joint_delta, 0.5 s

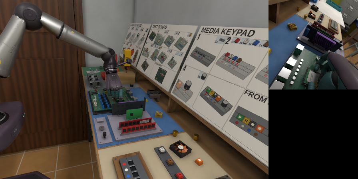R joints -24 37 -14 81 -29 70 121, 599 19 14, 14 2 -99, -8 -100 -3, 17, tips 17 25 107, 17 68 108, 6 45 63, -11 42 56, -22 42 51. Torso joints 506. Base. Camera 404 -673 372, 34 86 -38, 94 -34 6

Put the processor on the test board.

R500502500501500498501503t500499500i500502500m500500500r500500500l501500500 B500500500
